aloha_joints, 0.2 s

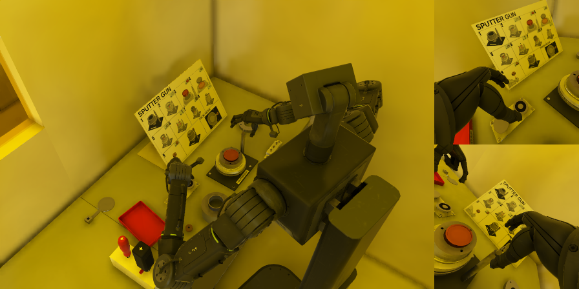R joints 44 69 -71 131 14 -39 59, 465 -165 185, 34 17 -93, 81 45 37, 72, tips 12 -3 105, 20 81 105, 5 82 105, -9 34 55, -18 33 50. L joints 16 38 -32 122 31 -66 55, 477 111 150, 2 -44 -90, -100 0 -2, 64, tips 12 -1 104, 20 -77 105, 6 -77 105, -9 -34 56, -18 -33 50. Torso joints 846. Base. Camera -237 588 1249, 50 -44 -75, -66 -75 0
[0.286, 0.672, -0.555, 2.129, 0.548, -1.148, 0.961, 0.80, 0.012, -0.001, 0.104, 0.020, -0.077, 0.105, 0.006, -0.077, 0.105, -0.009, -0.034, 0.056, -0.018, -0.033, 0.050, 0.768, 1.210, -1.233, 2.293, 0.239, -0.672, 1.026, 0.90, 0.012, -0.003, 0.105, 0.020, 0.081, 0.105, 0.005, 0.082, 0.105, -0.009, 0.034, 0.055, -0.018, 0.033, 0.050, 0.846, 0.000, 0.000, 0.000]

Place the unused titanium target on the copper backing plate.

[0.306, 0.692, -0.631, 2.068, 0.459, -1.177, 0.873, 0.80, 0.012, -0.001, 0.104, 0.020, -0.078, 0.105, 0.006, -0.078, 0.105, -0.009, -0.034, 0.056, -0.018, -0.033, 0.049, 0.378, 1.454, -1.058, 2.397, -0.528, -0.534, 1.665, 0.89, 0.012, -0.003, 0.105, 0.020, 0.081, 0.105, 0.005, 0.081, 0.106, -0.009, 0.034, 0.055, -0.018, 0.033, 0.050, 0.846, 0.000, 0.000, 0.000]
